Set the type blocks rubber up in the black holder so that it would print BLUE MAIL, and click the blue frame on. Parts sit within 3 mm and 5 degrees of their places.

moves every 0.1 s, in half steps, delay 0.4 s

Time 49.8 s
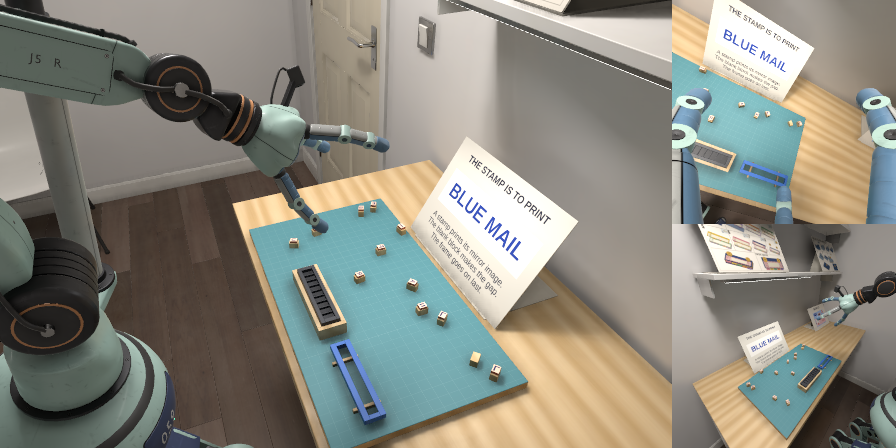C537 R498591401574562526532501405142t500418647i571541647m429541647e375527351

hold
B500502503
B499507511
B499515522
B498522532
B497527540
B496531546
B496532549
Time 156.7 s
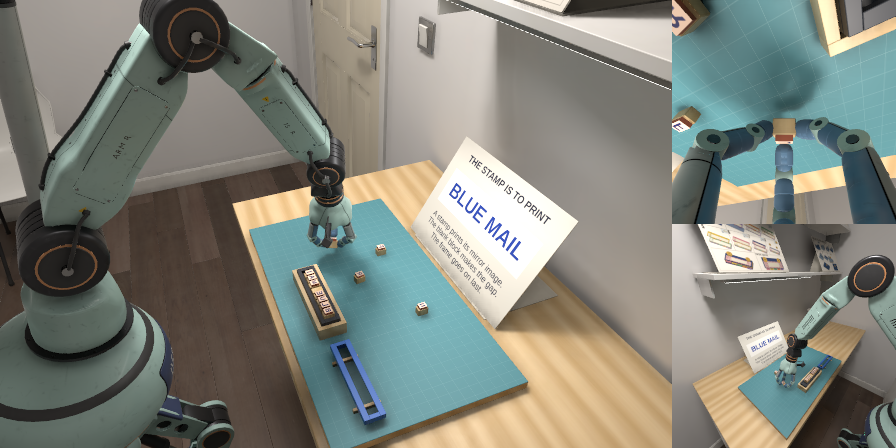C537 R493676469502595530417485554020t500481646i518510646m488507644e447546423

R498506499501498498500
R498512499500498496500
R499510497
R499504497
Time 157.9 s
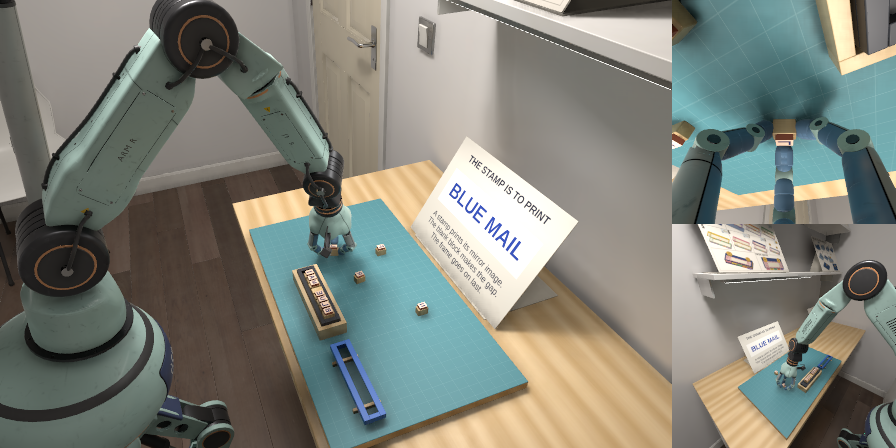C537 R493680468505595531417487555019t500481646i518510646m488507644e449548424

Rt500497500i502501499m498501500
Rt500496500i504502499m496502500
hold
Rt500498500i502501500m496502501
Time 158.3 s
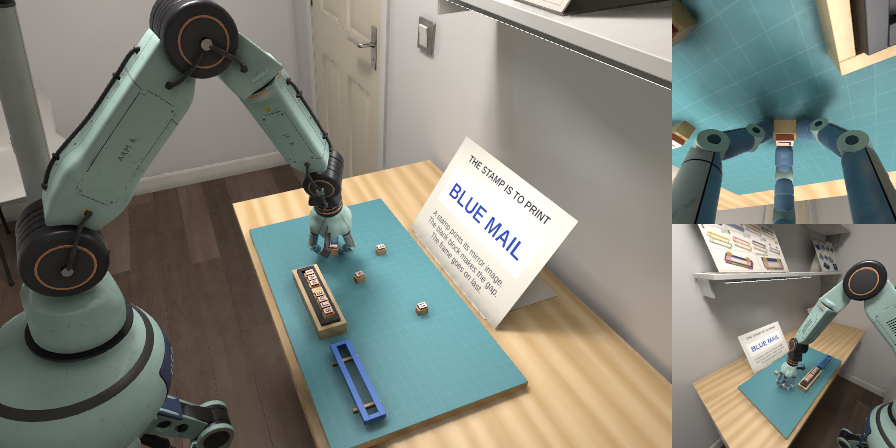C537 R493680468505595531417487555019t500481646i517511647m488507644e449548424

Rt500498500m496503502
Rm495503502
R499500502495498501500
R498500503485498502500m497502501
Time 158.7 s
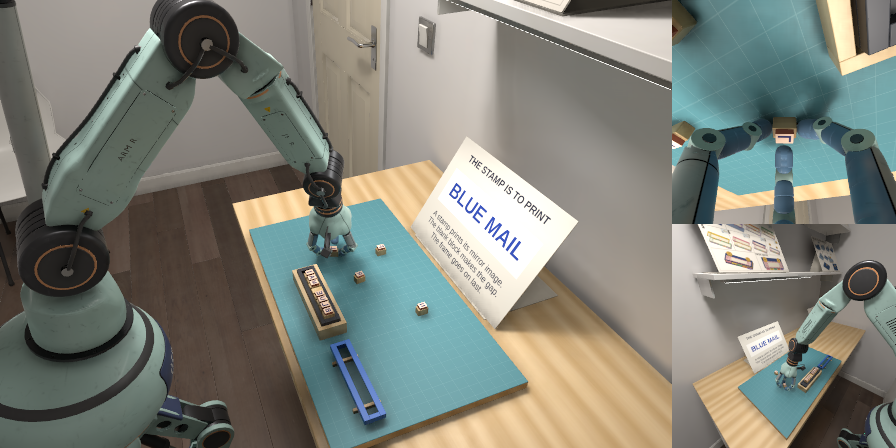C537 R493681468505595530417487555026t500477646i520512646m486508644e449548424

R500498504476498502500m498501501
R500498504470498503500
R501498503467498504500
R502498504471498501500
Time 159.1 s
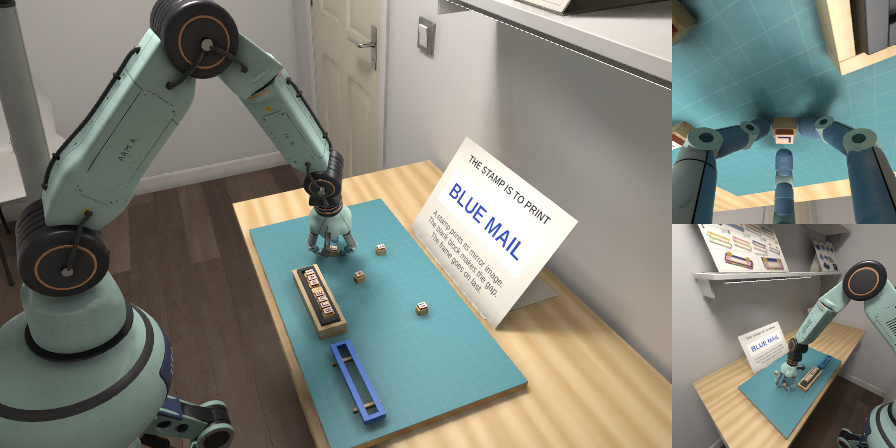C537 R493681468504596529417487554032t500476646i521513646m481511646e449549424

R501498503481498500500
R500500500
R500500500497500501500
hold
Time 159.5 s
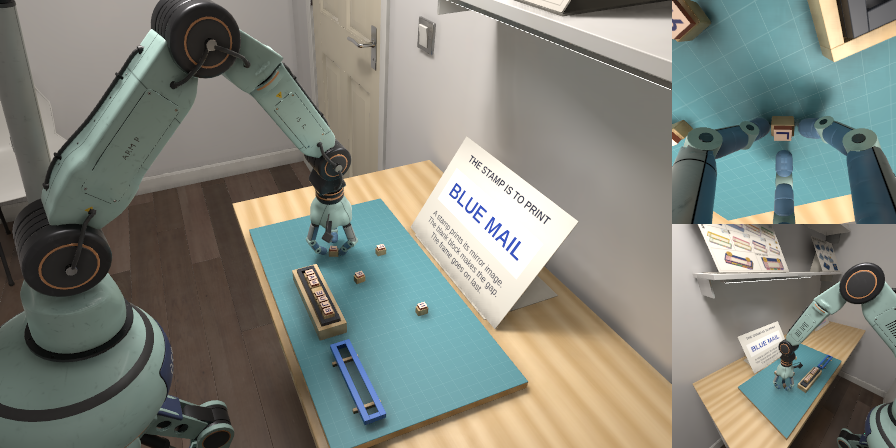C537 R492680468501600509416496555033t500475646i521513646m479512646e448550429

hold
R500500500500502500500
R500500500500506500500t500504500i497498500m504498500
hold
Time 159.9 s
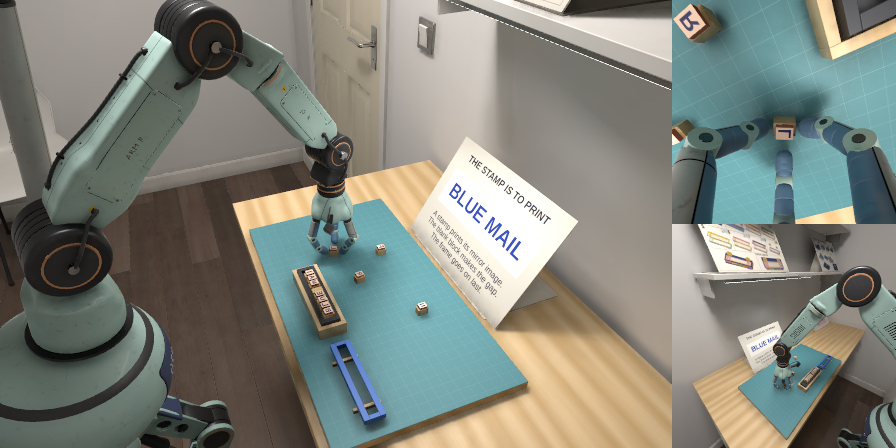C537 R492680469501600500416501554033t500475646i521513646m479512646e448552432

Rt500504500i497498500m504497500
Rt500501500i499499500m500499500
Rt500503499i496497499m504497498
Rt500504499i495497498m505497498
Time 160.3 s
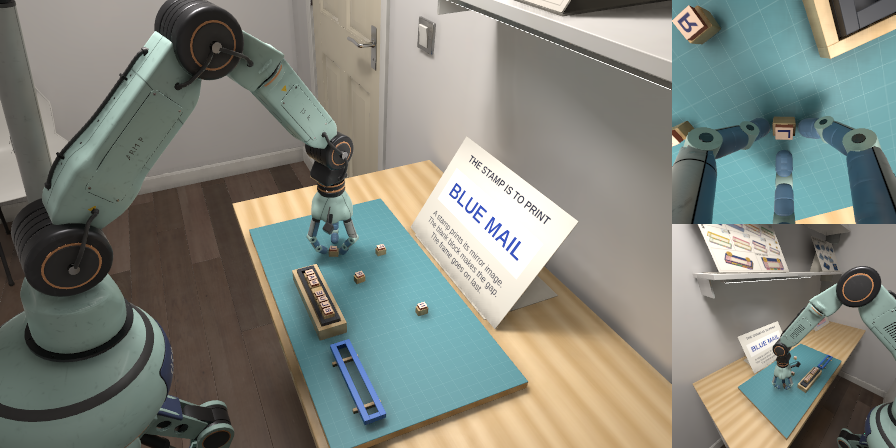C537 R492680469501600500417501556032t500476646i521512646m480512647e448552432

hold
R500492500t500504499
R500482500i496496498m502499499
R500476500t500504498i497495498
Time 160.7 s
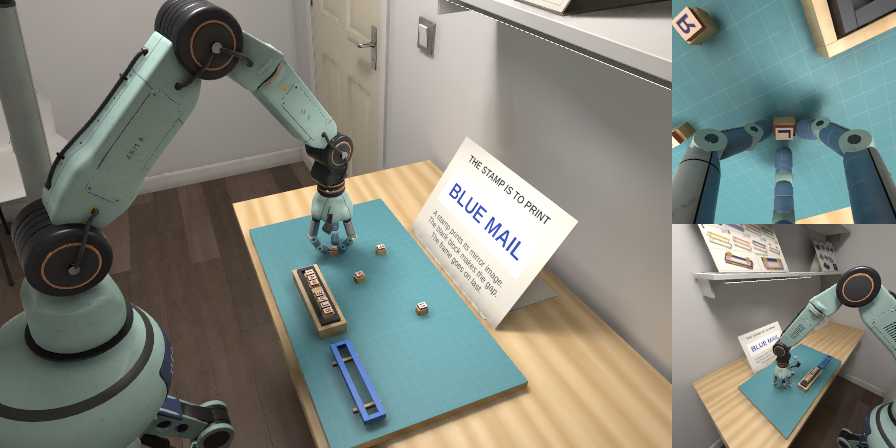C537 R492680469501600500417501556025t500479646i518511646m483509646e448552432

R500476500
R499484502
R499494502
hold
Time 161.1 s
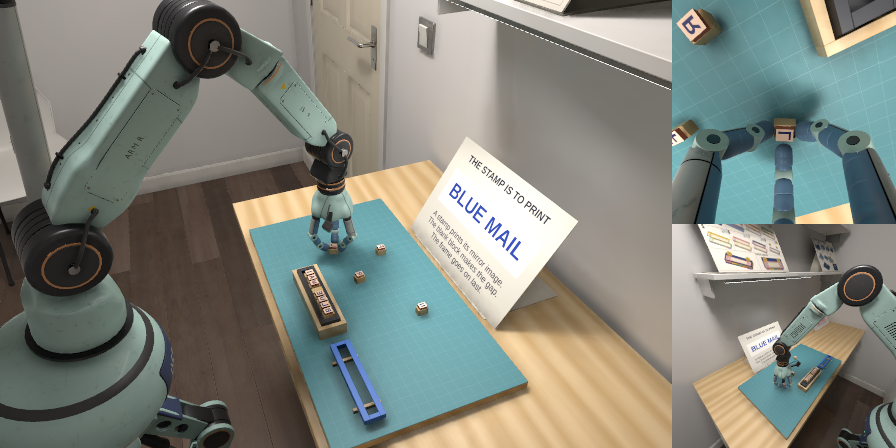C537 R493678469501600500417501556020t500481646i516511646m488507645e447551431

hold
R501488498
R501474498
R498464496501498498500
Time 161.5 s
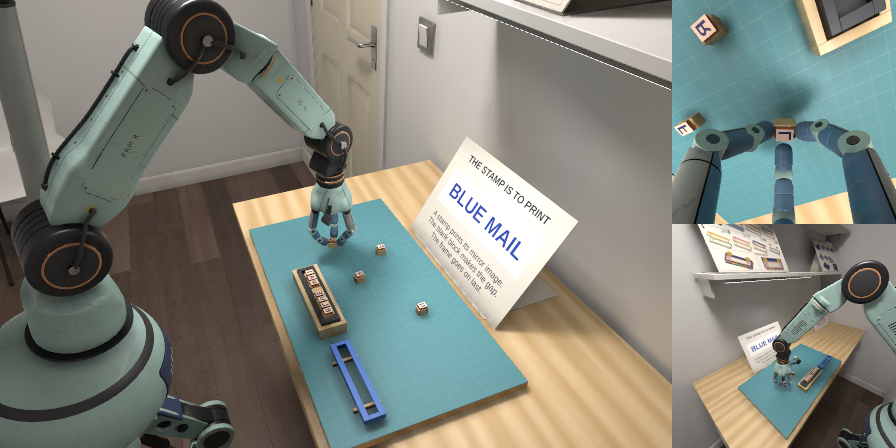C537 R492675469501600500417501556019t500481646i516511646m488506644e445549430

R491462488502492497500
R479470464502480497500
R467484443503470495500
R456496425502460497500
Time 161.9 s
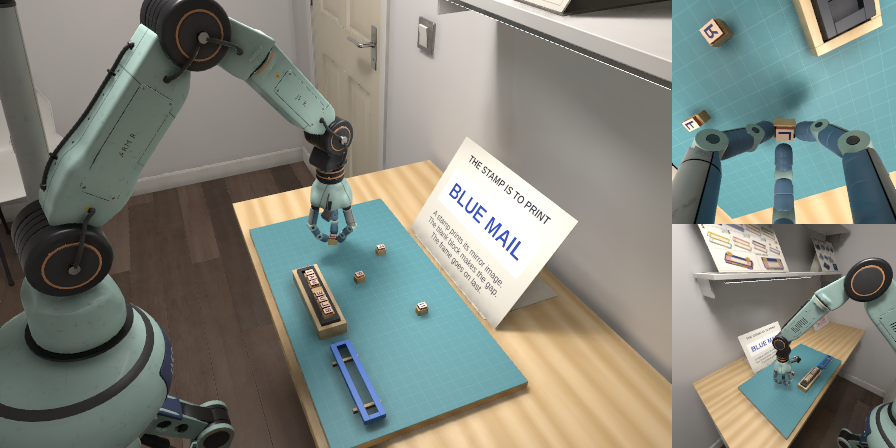C537 R492671469501600500417501556019t500481646i516511646m488506644e444548429

R451502415497454501500
R459510429495462504500t500504499i497494498m501500500
R468518448495472504500
R483520471495484504500
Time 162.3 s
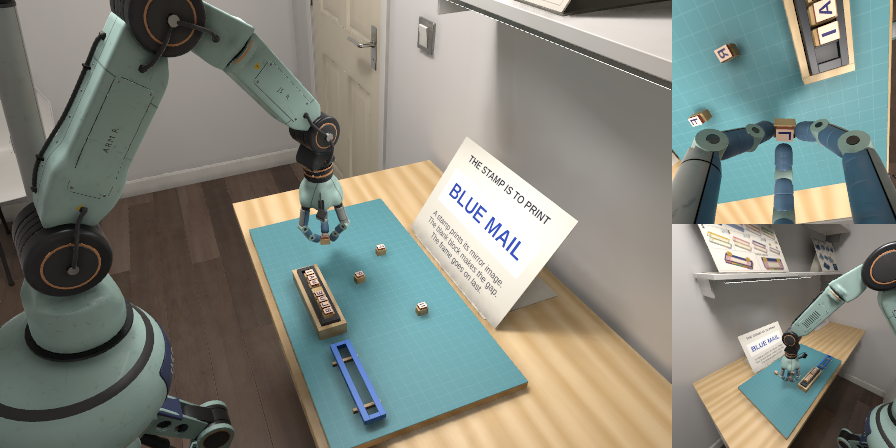C537 R487666459504600503409503541019t500481646i516511646m488506644e438541423

R495516490498492503500
R499508497499498502500
R500502500
hold
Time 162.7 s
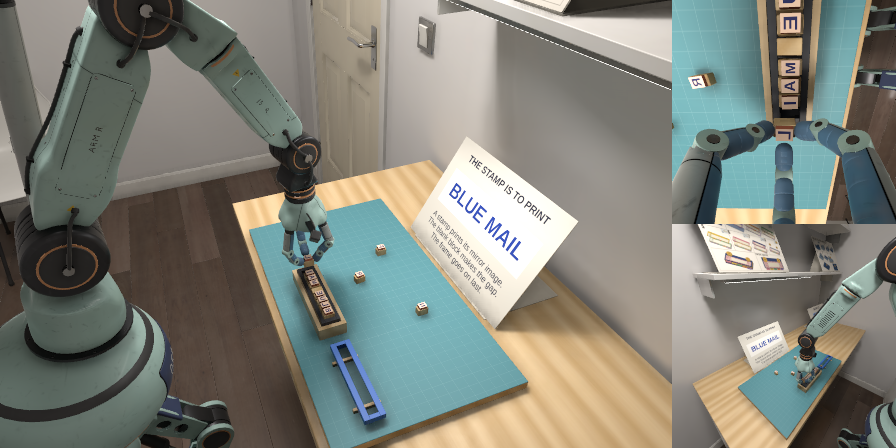C537 R479668445502600501401502516019t500481646i517510646m489506644e434536416

hold
R500504500
R501506498
R499506497
R498504499
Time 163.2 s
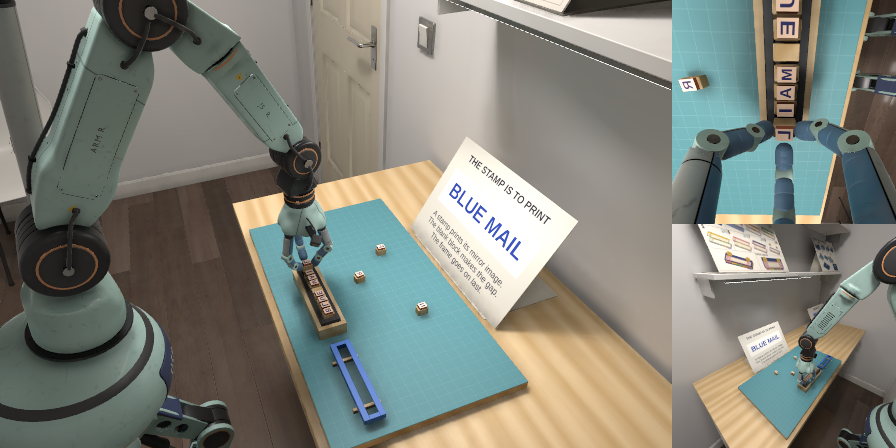C537 R478670445501600500401501514019t500481646i517510646m489506644e435537417

R500506500
R502508501
hold
R500502500
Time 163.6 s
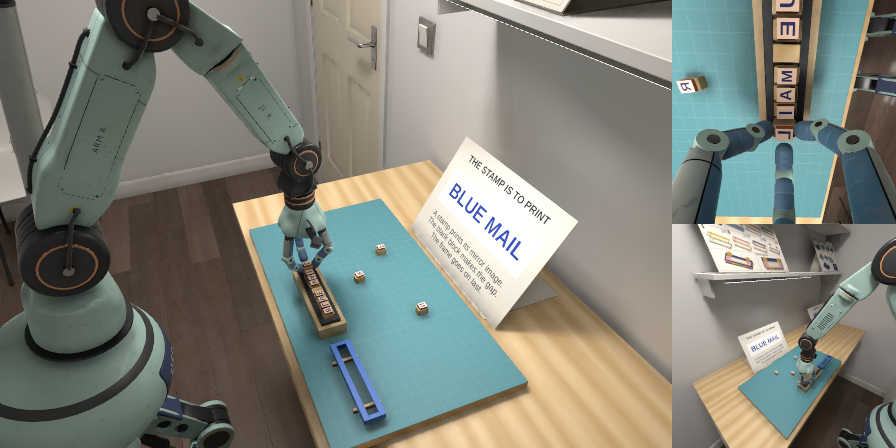C537 R478671445501600500401501514019t500481646i517510646m489506644e436537417

hold
hold
Rt500503499i498496499
Rt500501500i499499500
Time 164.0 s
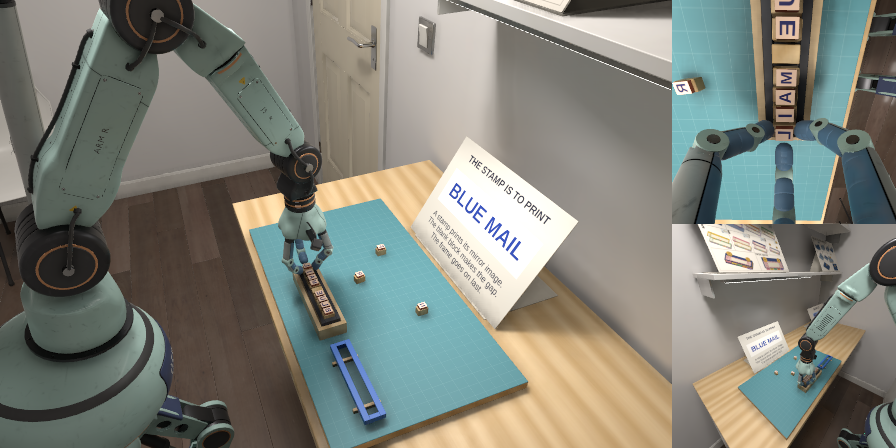C537 R478672445501600500401501514019t500481646i517510646m489506644e437538418

Rt500499500i501501500m499501500
Rt500497500i503501500m497502500
Rt500496499i504502499m496502500
Rt500497500i503501500
